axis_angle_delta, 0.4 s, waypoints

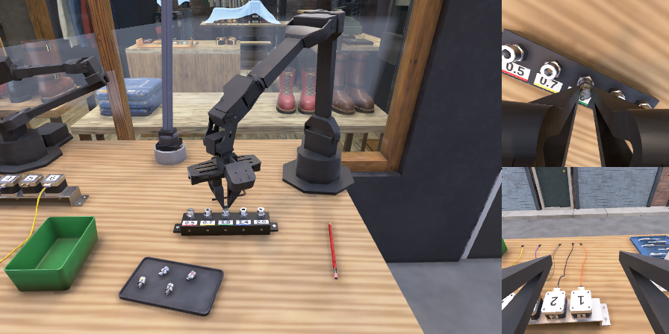R 268 -488 210, 96 10 -28, 12 -99 4, 66. L 324 242 66, 0 0 -100, -49 87 0, 11. Camera 889 355 476, -87 -9 -48, -10 99 1

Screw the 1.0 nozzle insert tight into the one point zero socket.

right position: 0.0 0.0 0.0; rotation: 1.00 0.02 -0.06 0.2
left position: 0.0 -0.3 0.0; rotation: 0.00 0.00 -1.00 48.7; gripper: 0.7
